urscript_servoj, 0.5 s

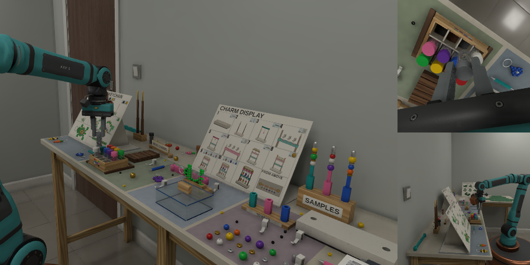R joints -25 -19 119 0 80 -20, 420 169 938, 0 0 -100, -71 71 0, 24. Base. Camera -104 -912 1233, 69 68 -23, 71 -70 5
servoj([-0.4397, -0.3327, 2.0845, -0.0012, 1.3918, -0.3467])
rq_move(199)
set_base([0.000, 0.000, 0.0000])

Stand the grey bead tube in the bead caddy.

servoj([-0.4380, -0.3207, 2.1635, -0.0005, 1.3019, -0.3411])
rq_move(255)
set_base([0.000, 0.000, -0.0001])
